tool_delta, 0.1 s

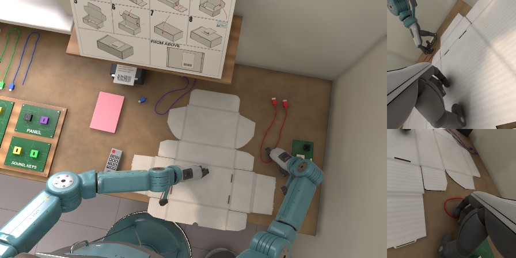R 310 1286 156, 8 99 -13, -53 15 83, 27, tips 16 18 106, 16 76 108, 6 43 74. L -7 1287 128, -2 97 22, -99 2 -14, 27, tips 16 -18 106, 16 -76 107, 6 -44 74. Base. Camera 1286, 0 98 22, 100 0 0

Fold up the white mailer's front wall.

R499501502500500500501t500500500i499501501m500500500 L502501508498500500506t501501501i498490504m500500500 B500500500
